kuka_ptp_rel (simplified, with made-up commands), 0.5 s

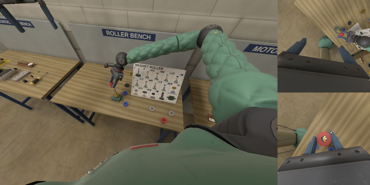R joints 89 38 -105 114 -80 48 -35, 652 22 206, -11 51 -85, 98 22 0, 46. L joints 121 51 -98 110 -67 98 -121, 686 238 590, 0 0 -100, 0 -100 0, 110. Torso joints 844. Base. Head -18 53. Camera 136 -21 734, 57 -19 -80, -31 -95 0

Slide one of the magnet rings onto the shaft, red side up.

R: PTP_REL {A1 -0.46, A2 -0.41, A3 -0.10, A4 -0.56, A5 -0.28, A6 -0.22, A7 -0.14}
R: GRIP(36.4)
